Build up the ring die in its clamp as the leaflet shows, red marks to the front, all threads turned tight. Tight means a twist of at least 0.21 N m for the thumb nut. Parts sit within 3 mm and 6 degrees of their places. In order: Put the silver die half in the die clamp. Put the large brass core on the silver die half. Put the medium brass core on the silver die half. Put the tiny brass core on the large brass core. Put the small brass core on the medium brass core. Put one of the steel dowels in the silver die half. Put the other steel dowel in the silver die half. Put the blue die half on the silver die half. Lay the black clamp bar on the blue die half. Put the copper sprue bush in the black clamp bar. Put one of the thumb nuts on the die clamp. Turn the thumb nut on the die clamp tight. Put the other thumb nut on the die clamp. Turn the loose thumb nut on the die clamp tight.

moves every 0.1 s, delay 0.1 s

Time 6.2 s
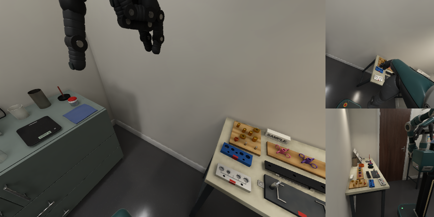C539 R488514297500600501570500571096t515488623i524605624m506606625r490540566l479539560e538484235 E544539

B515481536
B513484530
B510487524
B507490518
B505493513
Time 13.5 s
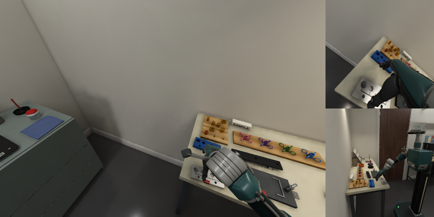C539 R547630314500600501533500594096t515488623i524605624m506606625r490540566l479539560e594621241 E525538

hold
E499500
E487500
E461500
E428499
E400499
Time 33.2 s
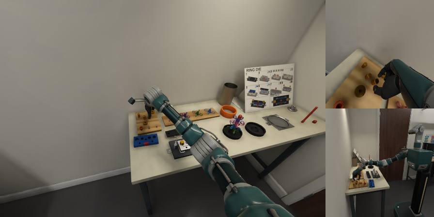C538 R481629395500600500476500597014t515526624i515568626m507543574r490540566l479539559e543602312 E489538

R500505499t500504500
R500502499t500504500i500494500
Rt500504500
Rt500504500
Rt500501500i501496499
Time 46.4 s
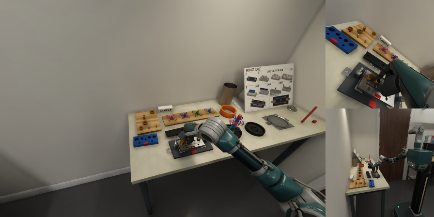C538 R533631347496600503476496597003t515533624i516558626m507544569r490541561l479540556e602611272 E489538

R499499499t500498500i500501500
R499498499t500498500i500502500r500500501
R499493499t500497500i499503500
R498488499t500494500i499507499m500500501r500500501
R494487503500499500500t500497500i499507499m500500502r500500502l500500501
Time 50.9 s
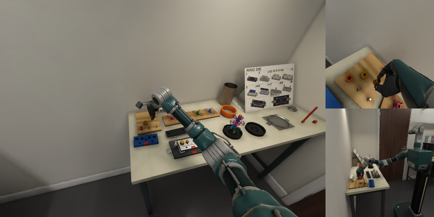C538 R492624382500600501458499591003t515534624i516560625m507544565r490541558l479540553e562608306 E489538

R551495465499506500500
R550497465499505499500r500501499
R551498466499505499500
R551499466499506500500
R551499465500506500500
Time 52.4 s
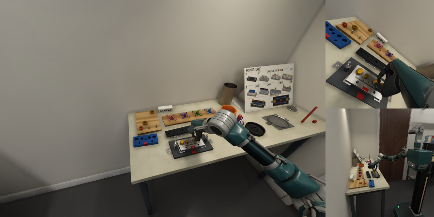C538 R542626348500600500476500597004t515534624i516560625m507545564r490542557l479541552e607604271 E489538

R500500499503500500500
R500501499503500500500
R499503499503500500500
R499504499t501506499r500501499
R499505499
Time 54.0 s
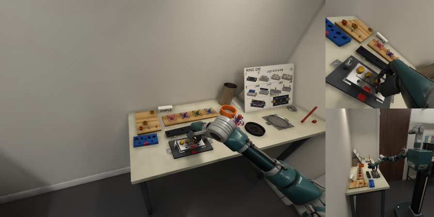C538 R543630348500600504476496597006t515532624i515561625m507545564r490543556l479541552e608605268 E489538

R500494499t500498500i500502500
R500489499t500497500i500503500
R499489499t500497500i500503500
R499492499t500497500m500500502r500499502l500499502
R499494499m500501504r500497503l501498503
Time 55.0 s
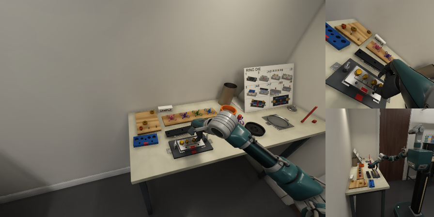C538 R543625348500600504476496597013t515527624i515567625m506542572r490540563l478539557e608604270 E489538

Rm500500502
Rt500496501i499506501r500500502l501500501
Rt500484502i499518502
Rt500471501i499529501m500501501
Rt500467498i500528498r500500501l500500501
Rt500475497i501521496
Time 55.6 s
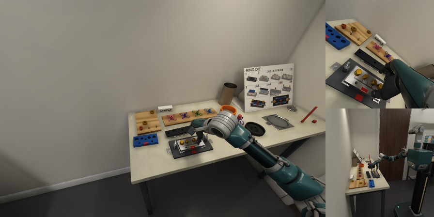C538 R543625348500600504476496597054t515501626i514596627m506543574r490540565l479539559e608604270 E489538

Ri501510497
hold
hold
hold
R496499501501499499500t500506502i500498501
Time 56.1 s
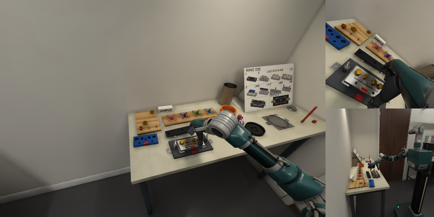C538 R543625348500600504476496597070t515488623i515603625m506543574r490540566l479539560e608604270 E489538

R491499503501497499500t500512502i500493501
R485500507500494500500t501515501i500488501
R480501510499491500500t501511499i500488497
R477501512499489499500t500508494i500490492
R475501512500489500500t500509488i500489485
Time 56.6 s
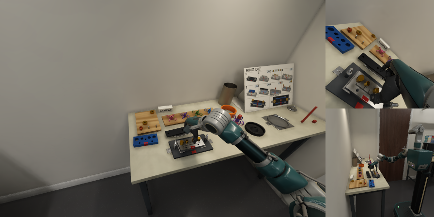C538 R535626353500600504463497593045t516505623i515587622m506543574r490540566l479539560e602607277 E489538

R475502513500489500500t500511484i501489485
R476502513500489500500t501510487i501490490
R476502512499489500500t501511492i501490496
R475502512500489500500t501510497i501490499
R475503513500489500500t501511499i501495500
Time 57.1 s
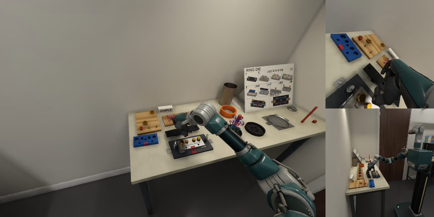C538 R522627360500600502445498583020t517522606i517570608m506543574r490540566l479539560e592609287 E489538

R476503513500489500500t501508500i501495500
R476502512500489500500t500498501i500499500
R476502512500490500500t499496500i500495499m500500498r500500498l500500498
R475503512499490500500t500498500i500498500m500501500r499500500l500499500
R475503512499489500500t500503499m500500501r500500501
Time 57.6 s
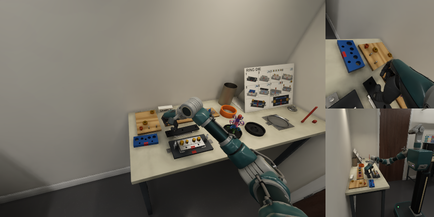C538 R509629368500600501429499571014t517525607i518564607m506543573r490540565l479539559e580610296 E489538

R476503513500489500500t501504500l500500501
R476503513500489500500t500501500i500499500
R477503512500490500500t500502499i500496499m500500498r500500498l501501499
R478503510500491500500t500500499i500499500m500501500r499500500l501500500
R484503507500493500500t500503499i500498499m500500499r500500499l500500499
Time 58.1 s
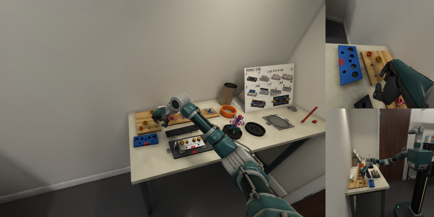C538 R497631375500600500417500555009t517529606i518562607m506543573r490540565l479539559e568608304 E489538

R490502504500495500500t501501501i500502501m500500501r500500501l500500501
R495501501t500501501
hold
hold
R499502500i500499500
R499506500t500501500
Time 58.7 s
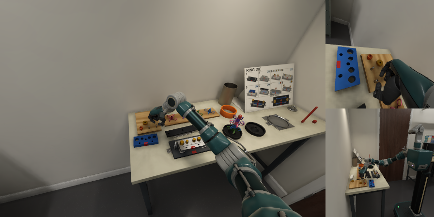C538 R494632376500600500414500552009t517530606i518564608m506543574r490540566l479539560e565607305 E489538

R499510500
R499511500t500503500i500497500
R499509500t500505500i500495500
R499506499i500495500
Ri501494500
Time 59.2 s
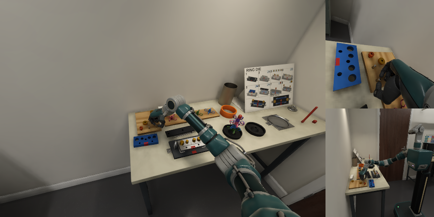C538 R494637377500600499414501552003t517533607i518560608m506543574r490540566l479539560e565609304 E489538

Rt500502500i501494500
Ri501494500
Rt500498499i500499499
Rt500501498i500498497m500500498r500500498l500500498
Rm500500497r500500497
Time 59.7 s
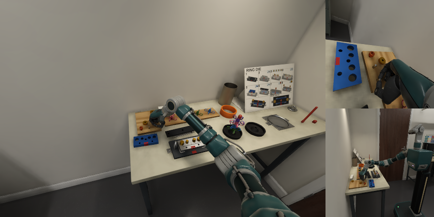C538 R494637377500600500414500552000t517534607i519555609m506543574r490540566l479539560e565609304 E489538

R499496499t501504499i501497499m500500497l501500497
R499492499t501503499m500500497r500500497
R500489499m500500497r500500497l501500498
R501489498500499500500i500497499m500500497r500500497l500500498
R505489494500497500500t500503499i500496498m500500497r500501498l500500498
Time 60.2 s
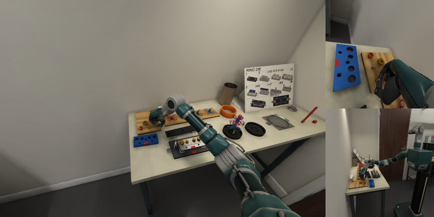C538 R494634377500600500414500552000t518535606i519555608m506543569r490540562l479539556e565608305 E489538

R510489488500493500500
R521486477500487500500
R531483467500482500500m500501499r499501499l500501499
R538482460500478500500
R540484457500475500500
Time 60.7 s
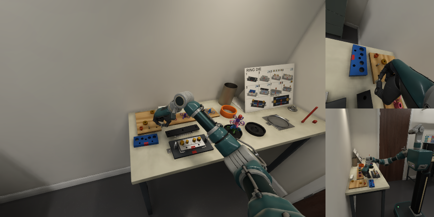C538 R505627366500600500405500532000t517535606i519554608m507544566r490541560l479540554e579606300 E489538

R541489456500474500500
R541494456499474500500
R538503460499476500500
R532511465499479500500
R522516475499486499500
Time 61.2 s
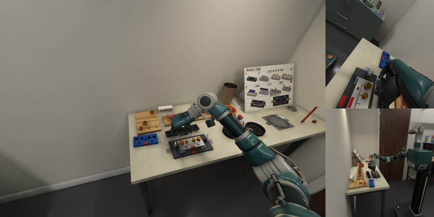C538 R526624344499600501401500487000t517535606i519554608m507544566r490541559l478540554e596604288 E489538

R512516486499492499500
R504511493
R501506497
R500502499
hold
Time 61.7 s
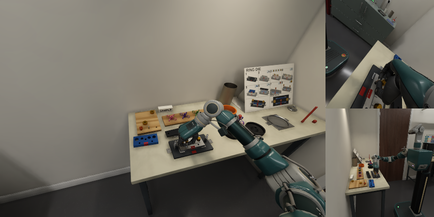C538 R531630338500600500403500476000t517535606i519554608m507544566r490541559l478540554e598604284 E489538

hold
hold
R499500500499499501500
R499500500498499502500t501502500i501497499m500500501
R500500501498500503500
R500501501498500503500
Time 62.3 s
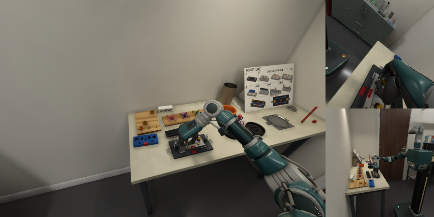C538 R531631339498600498403498476000t518535606i519554608m507544566r490541559l478540554e598605285 E489538

R500503501498500502500t500502499
R499503500r500500501l501500501
R499503499m500500501
hold
hold
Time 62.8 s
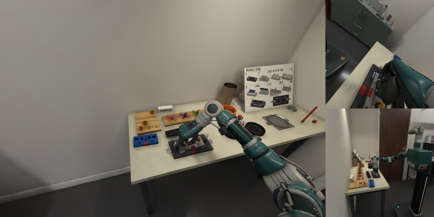C538 R531632339495600496403495476000t518535606i519554609m507544567r490541560l479540555e597606285 E489538

R499500499
hold
hold
hold
R499500499500500501500
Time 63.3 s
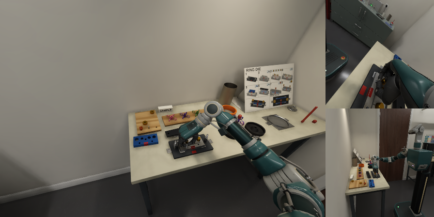C538 R531632339496600496403495476000t518535606i519554609m507544568r490541560l479540555e597606285 E489538

R499502499
R500504499
R500505499
R499504499
R499502499
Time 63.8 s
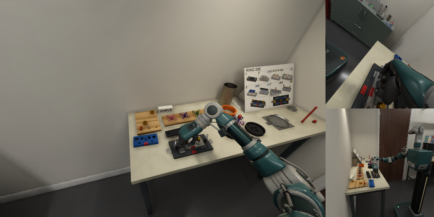C538 R530634340495600496403494476000t518535606i519554609m507544568r490541560l479540555e597606284 E489538

hold
R500500499
hold
hold
R499499499i500498499
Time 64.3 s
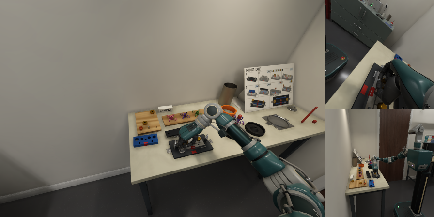C538 R531635340495600496403494476000t518535606i519554609m507544568r490541560l479540555e597606284 E489538

Rt500501500i500499500
Rt500499500i500501500
R499498499t500498500i500501500
R499493499t500497500i500502499
R499488499t500497501i500503500
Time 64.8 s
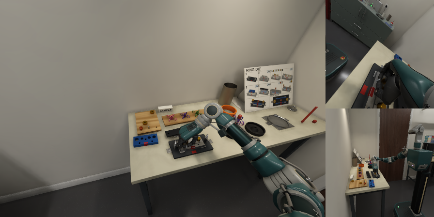C538 R530633340495600496403494476002t517533606i519555609m507544568r490541560l479540555e597606284 E489538

R497485500500501499500t500495500i499507500m500500501r500500501l500500501
R493482503500502499500t500499500i499505500m500499504r500499503l500500502
R483476510500505499500t500498499i499506499m500499505r500498503
R474473517500508499500t500501500r500499503l500500502
R463477524501511499500m500500503r500500502l500500502
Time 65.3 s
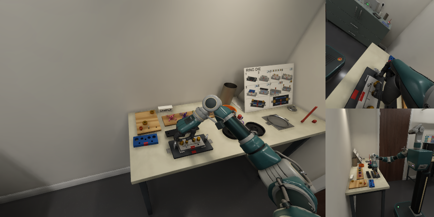C538 R524623344496600496402495483009t517529606i518564608m507543572r490540564l478540557e592604291 E489538

R456485529501514498500r500500502
R451495532501515498500r500500502
R450502533502515498500l500499501
R451509532502515499500
R453514531502515499500
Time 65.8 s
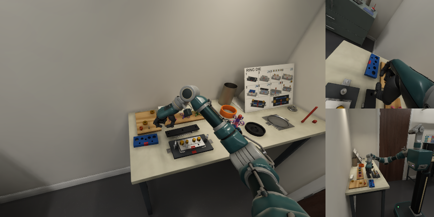C538 R499621362498600498400499510009t517530607i518564608m507543574r490540566l478540559e572603305 E489538

R457521528502514499500l501499501
R463524524502511499500
R475521516502508499500l501500500
R486515509502505500500
R494509503
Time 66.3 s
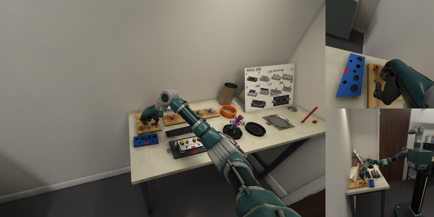C538 R483631373500600500404500527009t517530607i518564608m507543574r490540566l479539560e558604309 E489538

hold
R500501499
hold
hold
hold
R499503499t500501499i500499499
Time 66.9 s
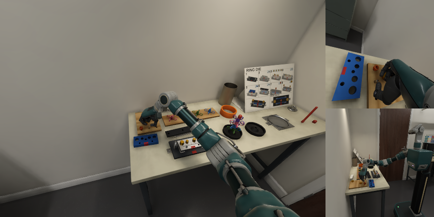C538 R483632373500600500404500528009t517530607i518564608m507543574r490540566l479539559e558605309 E489538

R499506500t500503499i500497499m500500498r500500498l500500498
R499510500t500501500i500499500m499500500r500501500l500499500
R499511500t500502500i500498500m500500498r500501498l500500499
R499509500t500503501i500497501m500500501r500500501l500500501
R499505499t500503500i500496500
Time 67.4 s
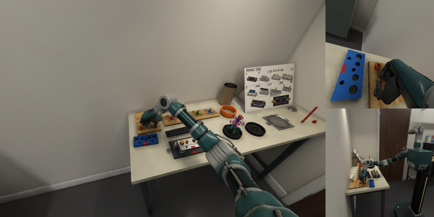C538 R483637374500600500404500527005t517533606i518562607m506543573r490541565l479539559e557607308 E489538

Rt500503500i500496500
R499500499t500502500i501495500
Rt500502500i501495500
Rt500502500i501495500
Rt500499499i500499499
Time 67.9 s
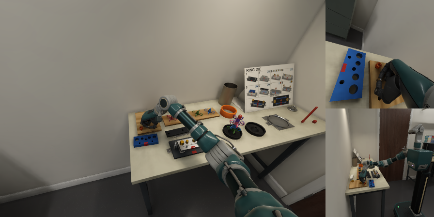C538 R483637374500600500404500528000t517536607i519556608m506543574r490540566l478539559e557607308 E489538

Rt500501498i500498498m500500498r500500498l501500498
R500496499m500500497r500500497
R500492498t500503499i500497499m500500497l501500497
R500489499t501503499m500500497r500500497
R501489498m500500497r500500497l500500498
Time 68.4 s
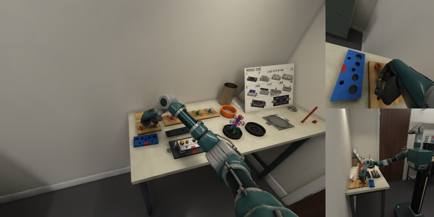C538 R483635374500600500404499528000t517536606i519555607m506543570r490540563l479539556e557606308 E489538

R507489495m500500497l500501498
R516490491500498499500m500500497r500501498
R530488485500496499500m500501498l500501499
R542485479500495500500
R552484475500494500500r500501499l500501499
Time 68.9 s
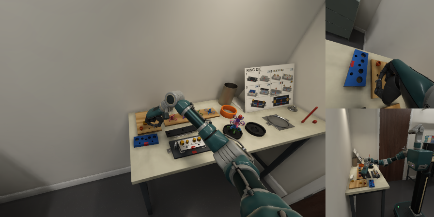C538 R495628368500600501403500523000t518536606i519555608m507544566r490541560l479540554e569606305 E489538

R555486472499493500500
R556488472499493500500
R557490472499493500500
R557493472499493500500e546488470
R556498472499493499500
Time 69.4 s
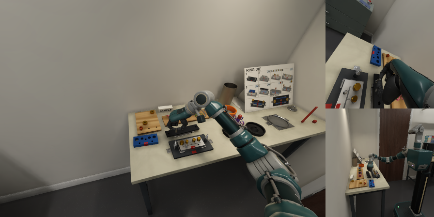C538 R525623354499600500401499511000t518536606i519555608m507544566r490542559l478541554e593602291 E489538

R553505473499494499500
R546511476500494500500
R533515483500496500500
R519516490499498500500
R508512495
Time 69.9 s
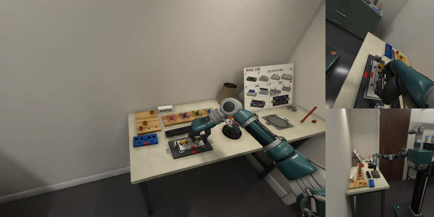C538 R546629344499600500400499502000t518536606i519555608m507544566r490542559l478541554e607598277 E489538

R502506498
R500501499500500499500
R499500499
hold
hold
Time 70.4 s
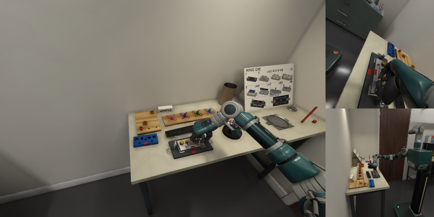C538 R547631343500600500400500502000t518536606i519555608m507544566r490542559l478541554e608598276 E489538

hold
R500499499500500502500
R500500500501500503500t500502500
R500501500501500504500
R499502500501500504500m500500501l500499501
R499503499501500503500
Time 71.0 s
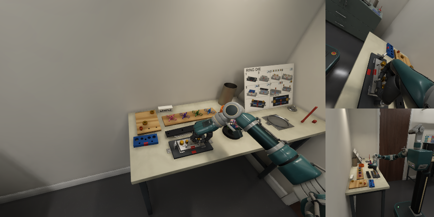C538 R547631344495600501400495502000t517536606i519555608m507544567r490542559l478541554e608599274 E489538

R499503499
Rr500500501
R499501499
R499501499
hold
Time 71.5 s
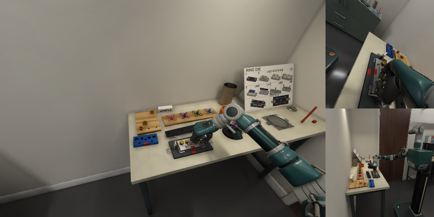C538 R547632344493600501400493502000t517536606i519555608m507544567r490541560l478540555e608600274 E489538

hold
hold
R500500499
R500502499
R499503499
R499504499
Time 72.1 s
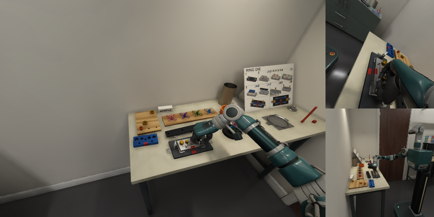C538 R547633344493600501400493502000t517536606i519555608m507544567r490541560l478540555e608600274 E489538

R499504499
R499503499
hold
hold
R499499499i500498499
R499498499t500501500i500499500
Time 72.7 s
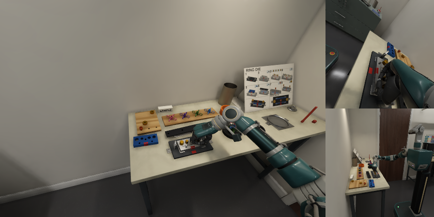C538 R547635344493600501400493502000t517536606i519555608m507544567r490541560l478540555e608600274 E489538

Rt500499500i500501500
R500498499t500498500
R500493499t500498500i500502499
R499489498t500497501i499503500
R499487498t500495501i499506500m500500501r500500501l500500501
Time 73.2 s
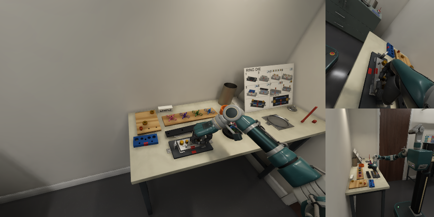C538 R547632344493600501400493502003t517533607i518557607m507544567r490541560l478540555e608600274 E489538

R500487499t500498499m500499503r500500502l500499502
R500487500t500499499m500498504l501499504
R499488499i500502500m500499504r500500502l501499503
Rr500500502
R499497499m500500502l500500501
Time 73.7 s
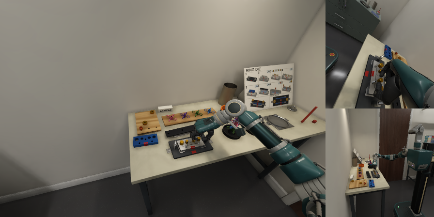C538 R547626344493600502400493502007t517531606i518563608m507543572r490541563l479539558e609598275 E489538

R499499499m500501502r500500502l500500501
hold
hold
Rt501497504i499504506m499500504
Rt501486514i500517516m499501521r500499500
Rt500471518i500531517m498522542r500499501
